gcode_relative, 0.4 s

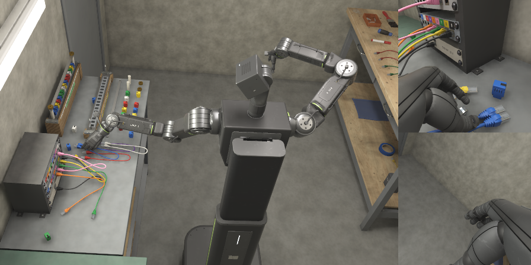R 545 -159 353, 0 0 -100, 100 0 0, 81, tips 13 -10 103, 18 89 104, 3 90 105, -11 90 102, -24 88 86. L 241 748 40, 21 55 -81, 93 -36 0, 11, tips 13 -23 105, 13 -56 106, 6 -37 62, -8 -34 55, -18 -33 50. Base. Camera -1159 343 1588, 70 -7 -71, -2 -100 8

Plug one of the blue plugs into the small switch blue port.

T2 G91 G1 X0.5 Y1.9 Z-1.9 A1.8 B3.4 C0.1 S10.7
